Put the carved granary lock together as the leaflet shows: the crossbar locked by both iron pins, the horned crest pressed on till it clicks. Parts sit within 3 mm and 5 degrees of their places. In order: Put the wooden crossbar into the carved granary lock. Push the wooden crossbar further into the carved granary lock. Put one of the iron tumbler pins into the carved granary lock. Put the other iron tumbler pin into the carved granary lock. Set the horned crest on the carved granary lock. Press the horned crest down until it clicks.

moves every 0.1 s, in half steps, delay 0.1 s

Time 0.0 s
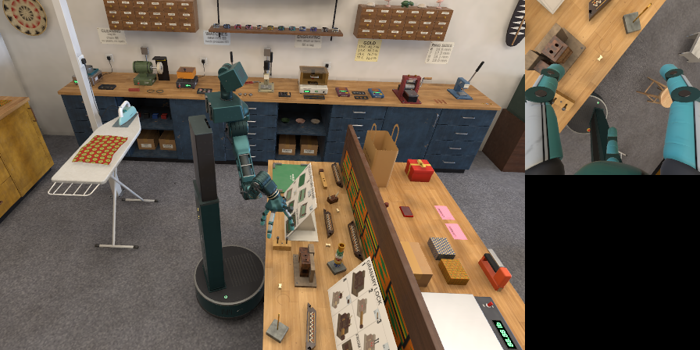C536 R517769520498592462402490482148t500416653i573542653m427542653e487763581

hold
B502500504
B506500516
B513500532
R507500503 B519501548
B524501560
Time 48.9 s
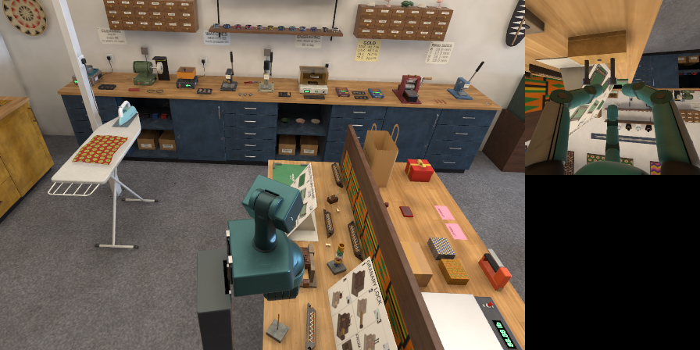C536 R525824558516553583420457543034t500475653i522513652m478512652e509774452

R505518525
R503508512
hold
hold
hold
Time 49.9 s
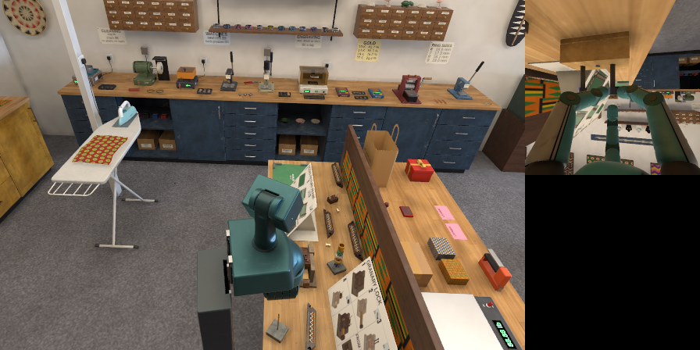C536 R526827563516553583420457543022t500484653i514508653m478512652e509767460

Rt500505498i495497498
Rt500507498i493496498
Rt500508497i492495497
Rt500508497i491495496
Rt500508496i490494494
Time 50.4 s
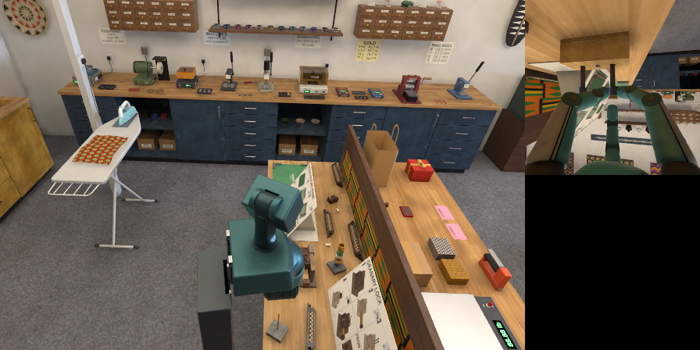C536 R526827563516553583420457543020t500486653i514508654m478512652e509767460

hold
hold
R500482500
R500462500
R502440499
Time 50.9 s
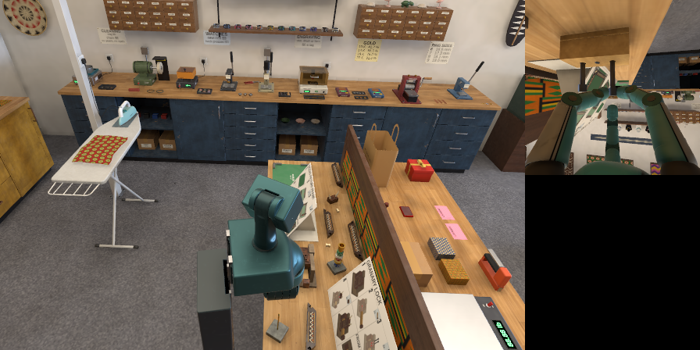C536 R526825563516553583420457543020t500486653i513508653m478512652e509768460

R507428496500502500500
R519426489500504504500
R532436479500504507500
R541452464501504506500
R550470447
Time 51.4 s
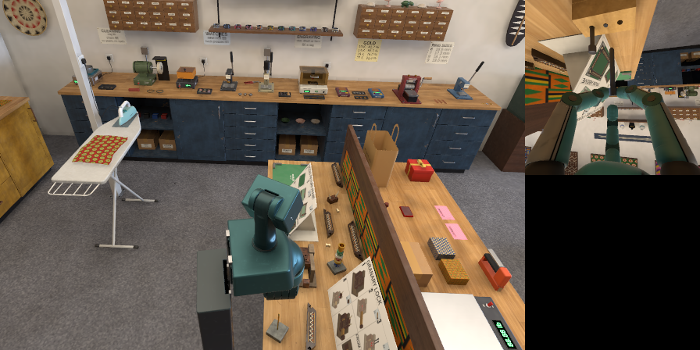C536 R531807560516554583423455545020t500486653i513508653m478512652e512772455

R563480430502502496500
R576480420505502492500
R582472416503504493500
R583458420502506496500
R576448424502506499500
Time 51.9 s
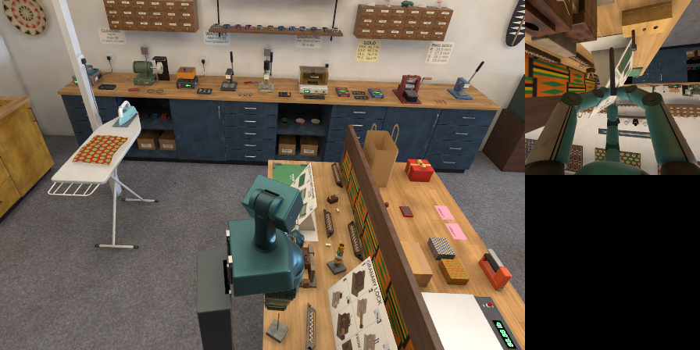C536 R549801540520552583423456546020t500486653i513508653m478513652e518782439

R560448425498504501500
R537458426498504501500
R516472430498504501500
R499492440497504499500
R489508455498504497500
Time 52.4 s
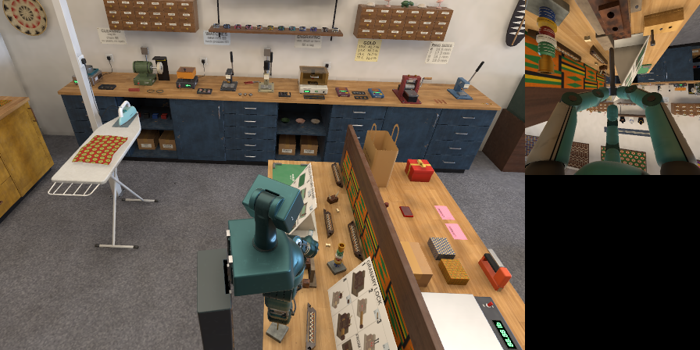C536 R560790521522553582425456549020t500486653i513508653m478513652e521786428

R492524475
R496532493
R500522500
R500508500
hold
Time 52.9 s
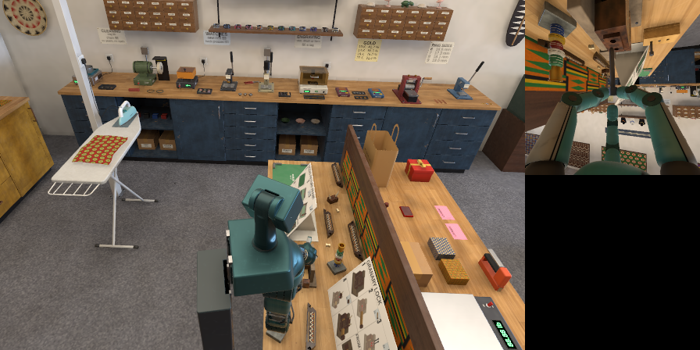C536 R559795516524553581425458550020t500486653i513508653m478513652e519788421

R500500500
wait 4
R500504500499500503500
R500506500
R500508500500500504500
R500508500
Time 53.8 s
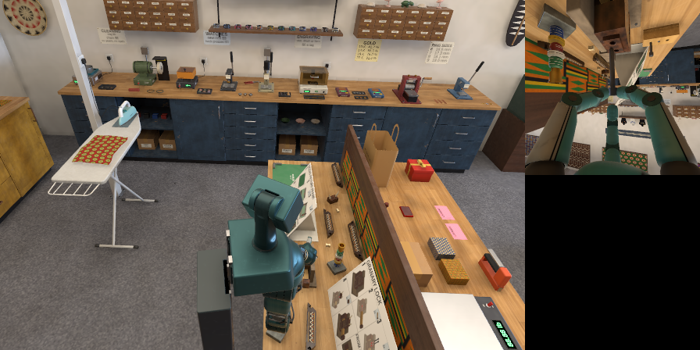C536 R559796516524553581425457550020t500486653i513508653m478513652e520788421

R500506500501500502500
R500506500
R500506500
R500506500
R500504500
